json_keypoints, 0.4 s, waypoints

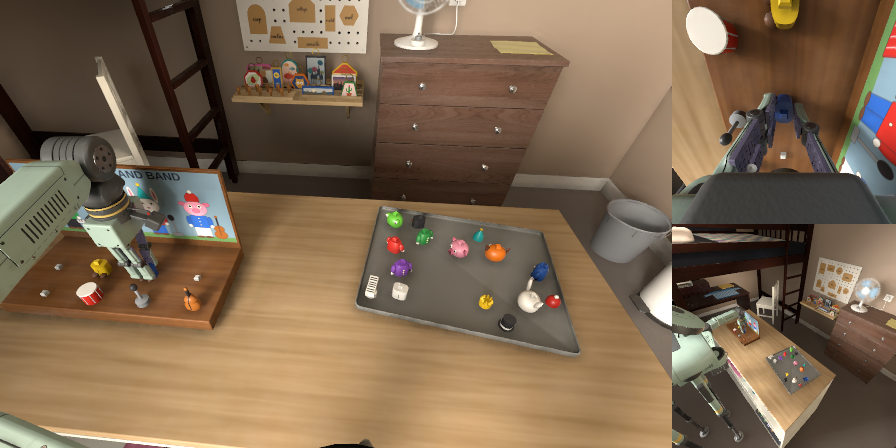R 635 429 854, 1 0 -100, 100 -1 1, 21. Base. Head 5 42. Camera 240 7 1354, 74 6 -67, 9 -100 0
{"arm": {"points": [634.5, 429.4, 973.6, 614.5, 429.5, 853.5, 655.8, 429.2, 853.7]}, "base": [0.0, 0.0, 0.000], "head": [0.086, 0.733]}

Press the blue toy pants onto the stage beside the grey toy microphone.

{"arm": {"points": [635.4, 429.1, 978.4, 607.0, 429.8, 858.5, 663.3, 428.9, 858.4]}, "base": [0.1, 0.2, 0.000], "head": [0.101, 0.734]}
